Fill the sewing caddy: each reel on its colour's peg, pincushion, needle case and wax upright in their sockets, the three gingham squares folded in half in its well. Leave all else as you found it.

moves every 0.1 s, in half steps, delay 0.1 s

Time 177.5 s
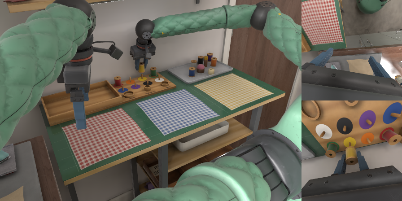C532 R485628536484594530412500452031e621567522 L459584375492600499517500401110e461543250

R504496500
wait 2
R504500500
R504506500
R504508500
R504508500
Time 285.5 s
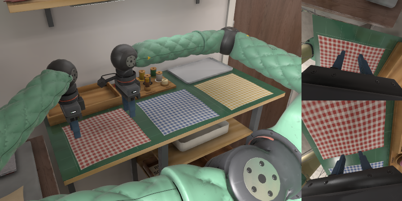C532 R478634444500600500451500587040e584589512 L434634418500600500452500588040e419589293

R502536496 L502530500
R502530498500500500500 L504524500
R502520500 L504516500
R504512500 L502510498
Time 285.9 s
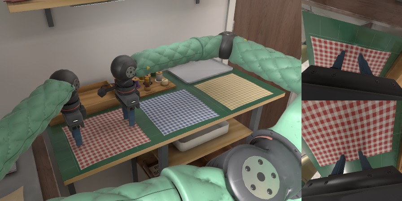C532 R477642443500600500452500588040e583593512 L434642418500600500452500588040e419591293

R504504500
L504498500
hold
hold
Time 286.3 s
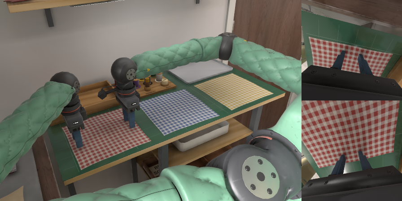C532 R477643443500600500452500588040e583594512 L434643418500600500452500588040e419592293

hold
hold
L502496500
hold
L502496500
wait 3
R502500500 L502498500
L502500500
R504500498
R504500498 L504500500
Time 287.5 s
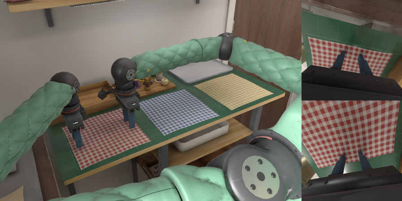C532 R477644443500600500452500588040e583595512 L434643418500600500452500588040e419592293

hold
R502500500 L502500498
R502500500
L502498500
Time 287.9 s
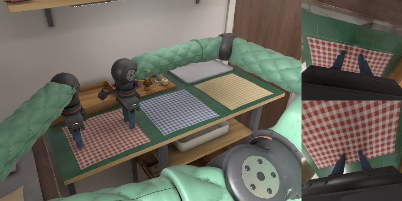C532 R477644443500600500452500588040e583595512 L434644418499600500452500588040e419592293

hold
L504498500
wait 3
R502500500
hold
hold
R502500500500500500490 L502500500500500500490
R502500500500500500490 L502500500500500500490
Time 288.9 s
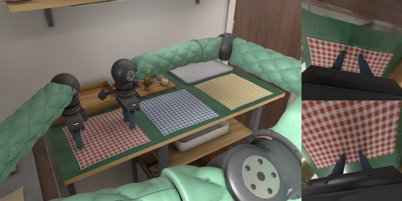C532 R477644443500600500452500588040e583595512 L434644418499600500452500588040e419592293

R502498500500500500490 L504500498500500500490
R502500498500500502490 L504498500500500500490
R504500498500500502490 L502498500500500500490
R504500500500500500490 L502500500500500500490
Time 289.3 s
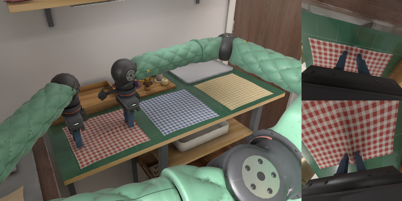C532 R477644443500600500452500588021e583595512 L434644418500600500452500588030e419592293

R502498500500500500490 L502498500500500500490
R502498500500500500494 L502498500500500500490
R502500500500500500495 L502498498500500500490
L504500498500500500494
